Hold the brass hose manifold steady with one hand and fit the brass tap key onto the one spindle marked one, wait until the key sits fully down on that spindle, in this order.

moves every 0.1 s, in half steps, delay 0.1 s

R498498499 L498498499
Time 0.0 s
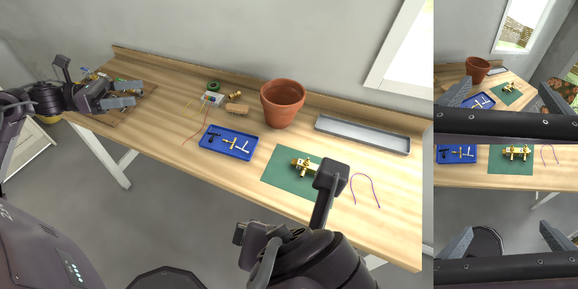C550 R517591271514590541594501466110e514538169 L442587363599507513515471405110e336625306

B503499500
B512497500
R501500498 B525494500
B536491500
B544488500
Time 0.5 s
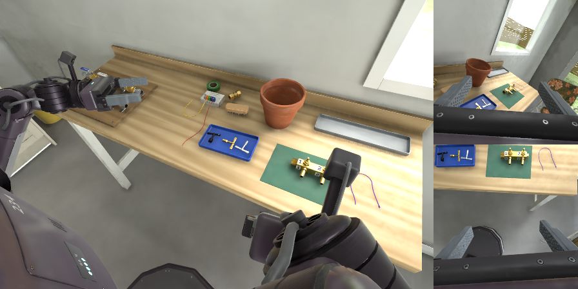C550 R524591276514590541594501466110e522538174 L449586368599507513515471405110e344625312

B549487500
B550487500
B548488500
B544489500
B536490500
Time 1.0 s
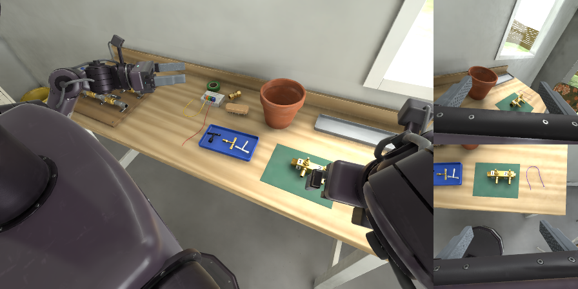C550 R548592292513590541594502466110e545538189 L474587383599508513515471405110e367625327

R495498497 B526493500
L494498494 B515496500
hold
hold
hold
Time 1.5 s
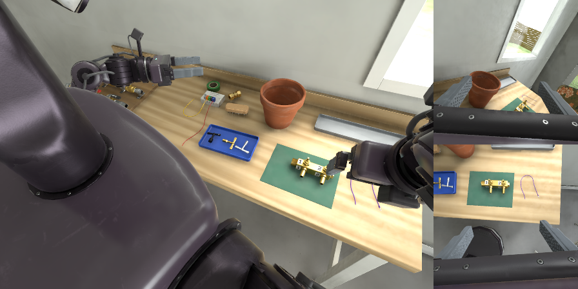C550 R554591296514590541594501466110e551539193 L480587387599507513515471405110e374625330

hold
hold
hold
hold
hold
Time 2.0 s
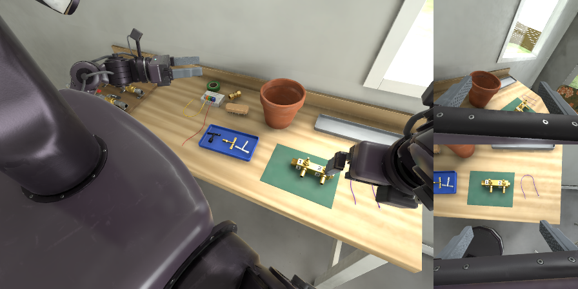C550 R555592296514590541594502466110e551538194 L480587387599507513515471405110e374625331

hold
hold
R508512491502494501496e503526490 L499504502502502504500
R516524484502488501486e509550484 L496510502503506506492
R518528485503488499500e519568491 L497510501503506506500
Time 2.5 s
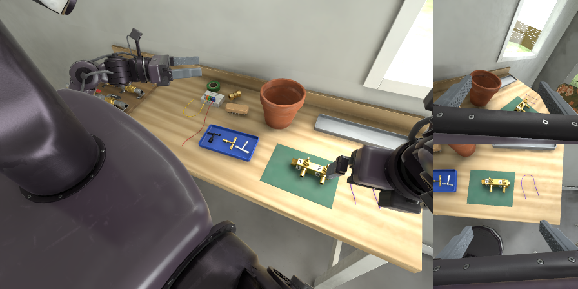C550 R556594294511590542595502470104e552544192 L479588388599510511513472405110e373624332

R515528486503490499500e521574496 L497508501503504506500
R512530488502488501500e506552494 L497510501503506506500
R511530490502486501500e482512483 L496510500503506506500
R512532488502488501490e465480473 L495510501503506506494
R511550502503482499500e479478485 L494518503506508513500
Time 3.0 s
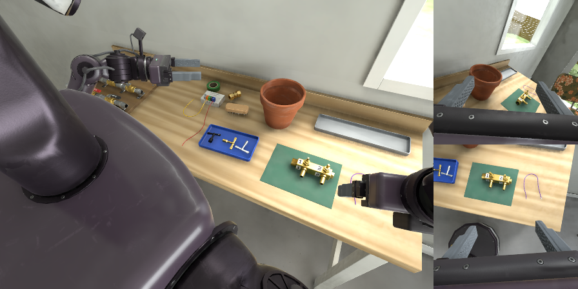C550 R561603292505589545598504482086e551553187 L479591388599516506510476403096e371621336

R506574525504472500489e512504507 L492530505509514519493
R491578550505466503500e550550537 L495536509510518522500
R474566573507464504489 L494536510510518522493
R459548585508464502500e572636587 L492536509510516522500
R451536587506466501490e558628602 L490536506510516522493
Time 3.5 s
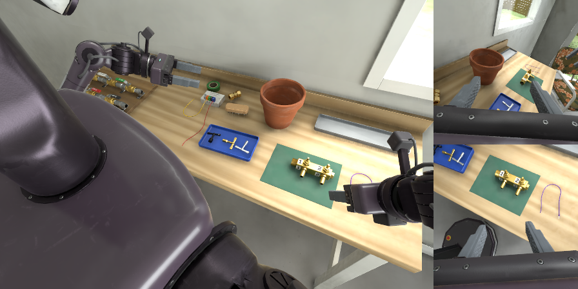C550 R557621307488586549599506513064e563571200 L478601391593535494499486401082e366610348

R444528588506466501500e545588608 L488534505512518523500
R441524588506464501489e536548600 L490536506512518523493
R442522587506464501500e530522594 L491536507510518522500
R443520585506466501489e525510596 L491536507510518522494
R443520585506466501500e516514600 L492536505510516522500
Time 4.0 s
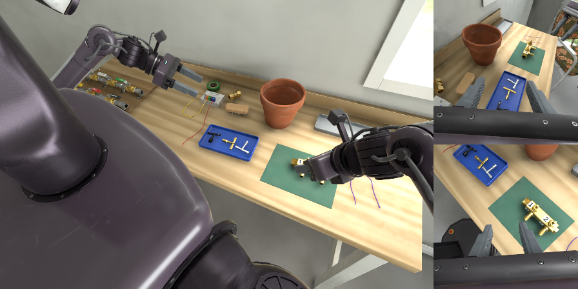C550 R541628332470583547589506546032e573585228 L475611393581556483484494402062e363596360

R441520584508466502492e506516604 L491534504510516522494
R441522581508466502500e498516601 L491534504512518523500
R441522581508466502500e491514602 L492536502512518523500
R440524578508466502500 L494536503510516522500
R439526576508464502500 L494534503510516522500
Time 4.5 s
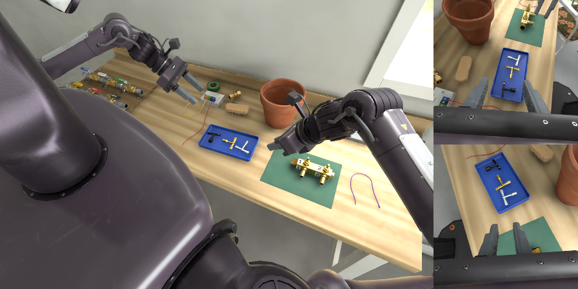C550 R525635356454580539568504573024e572589257 L474621395564573478468499405056e365573371

R439532573508464502500 L492534502512516523500
R441540569508466502500 L493534500513518522500
R447548559506472501500 L495530497509516519500
R452552546504478500500 L498526496509512517500
R467546529504486500500 L500520496506510510500
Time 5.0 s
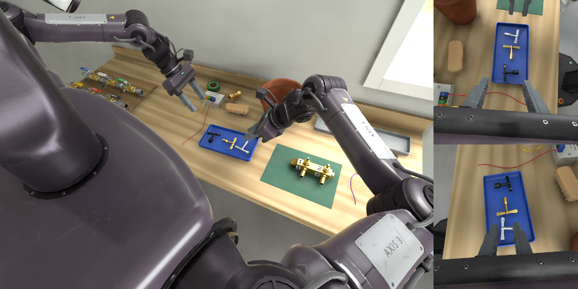C550 R509647374442577527543501590024e561590281 L472631396544587477454500411056e377545377

R481534512502496501500 L501516494503506506500
R492518502 L501508494
L500500496
hold
hold
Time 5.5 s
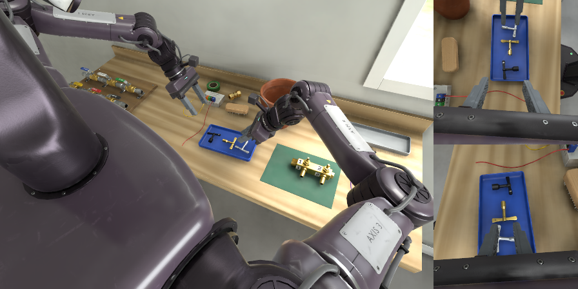C550 R507652376441577527542500591024e559592284 L473633395541588477452500412056e380543379

hold
hold
R500498496
R500498493 L499496495
hold
hold
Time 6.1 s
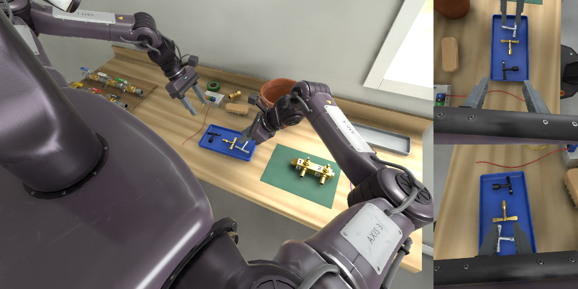C550 R506652376441577527542500591024e559592284 L473633395541588477452500412056e380543378

hold
R486504504
R472512509
R460524513
R455530518501500498500
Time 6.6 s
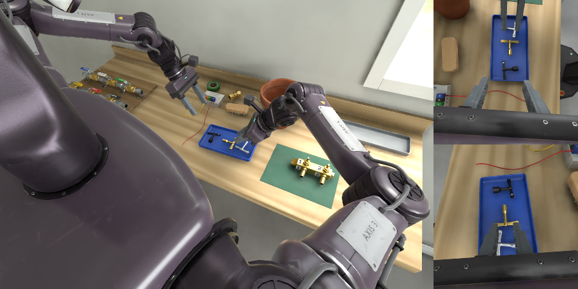C550 R501655378441577526542501591024e556594287 L473633395541588477452500412056e380543378

R461530514
R474526508
R486520504
R493512500
hold
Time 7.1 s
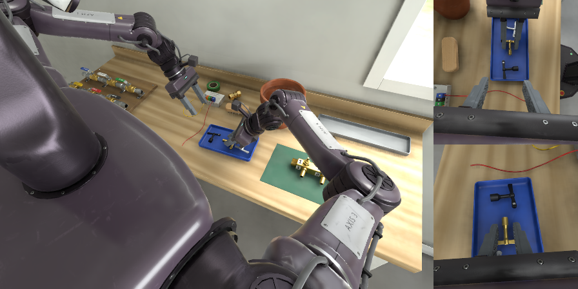C550 R495662381442577527541500591024e552596290 L473633395541588477452500412056e380543378

hold
hold
R499498497500500500476
hold
hold
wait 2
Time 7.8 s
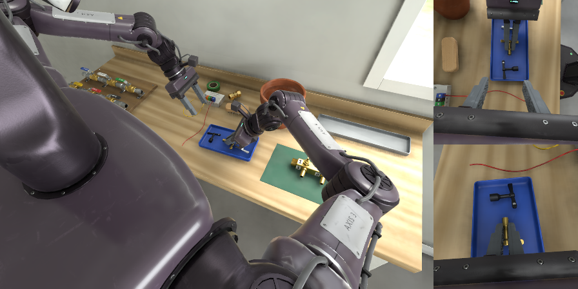C550 R494662381442577527542500591006e551596290 L473633395541588477452500412056e380543378

hold
R500494496
R500482496
R499464497496504502500
R499446497490510506500
R502438497485518510500
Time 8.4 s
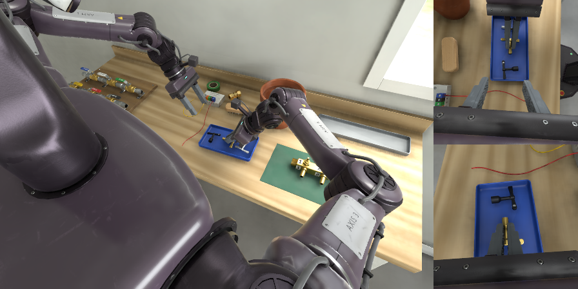C550 R494657381441577526544503590005e552594290 L473633395541588477452500412056e380543378

R508438495480524511500
R511448493476526514500
R513462489476526514500
R511478490482520510500
hold
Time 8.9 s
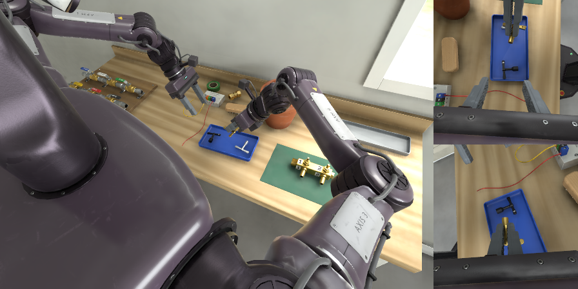C550 R497644380439575525561525575005e554592290 L473633395541588477452500412056e380543378

R500498496
hold
hold
R506496494492508505500e504488500 L494500494
R512492491486516508500e510484494 L487504490
R523486485482522510500e513490489 L479508485
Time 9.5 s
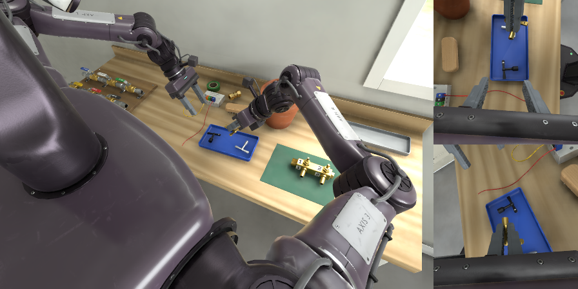C550 R498643379438575524565532569005e556590289 L472633395541588477452500412056e378544378

R531484479478524513500e514496485 L471512483
R537482477477526515500e519488483 L464516479
R536482479478524513500e520482482 L460520474
R529486482482520510500e515486486 L465518473e462578482
R523488485486516508500e512486488 L476514474e469614482
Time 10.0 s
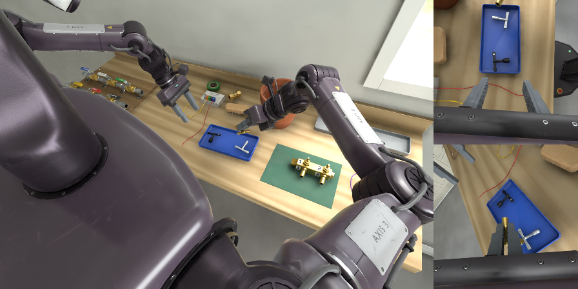C550 R507639374435572524573551545005e561587283 L463638390542588477452500412056e367560373

R520490486487514506500e510488492 L475514476e479626476
R524490486486516508500 L469516470e485596470
R530486481482520510500e512492484 L467522457e483570462
R538484476478524513500e517484480 L478520450
R538484476478526513500e517488480 L497516445
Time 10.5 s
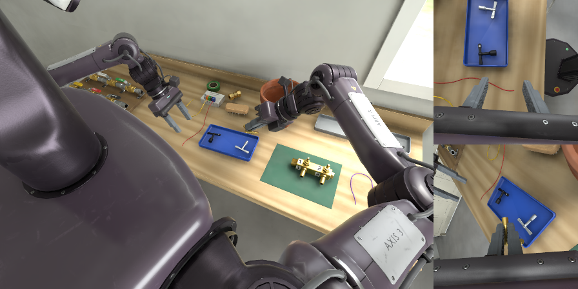C550 R514636371433570525574563524005e565585278 L457643382542588477452500412056e362587363

R538486478478526513500e515486479 L521510449
R538488478477524515500e513486482 L539504458
R536488479478522513500e510490483 L545496466
R529490482482520510500 L539494477e522450541
R524490484486516508500 L531494483e526494527
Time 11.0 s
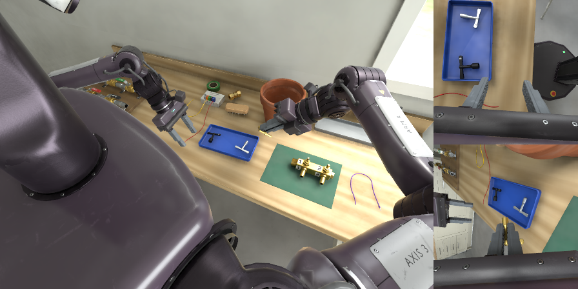C550 R524633365431567526568573492005e569582271 L465645371541588477452500412056e366580370

R521492484486516508500e507488488 L532492484e531538518
R528492484483520509500e509486484 L541492482e543558521
R536492479480522511500e511488481 L552490479e560564524
R539492477478524513500e510486478 L558488481e571564525
R540490475478526513500e508490479 L561488483e575558526
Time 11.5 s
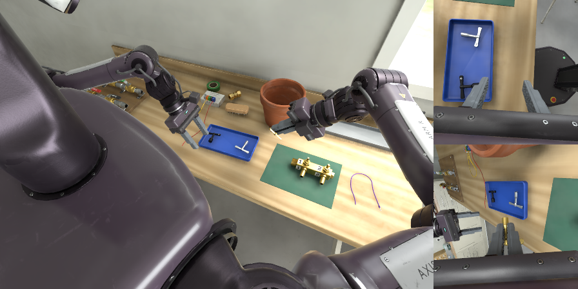C550 R532631361430565529557576468005e572579265 L477643366541588477452500412056e378593376

R538492476477526512500e507494481 L559490483e576542524
R538494476476526514500e508488482 L559490483e574522525
R539494477477526515500e506488482 L559488486e569506529
R538494478478526513500e505494484 L558488488e568498526
R537498477477524512500e505490484 L558490488e567498521
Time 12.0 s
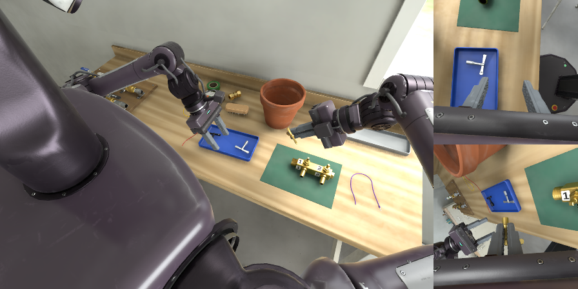C550 R544629355429563533535571439005e574577259 L494641363541588477452500412056e397598383

R538498476477524512500e504486486 L558490488e566498518
R539498477478526513500e504494486 L557490490e568496515
R538500478478526513500e503494488 L559490491e567496512
R537502477477526515500e503488490 L559492491e568498507
R537502477477526512500 L559494491e565498504
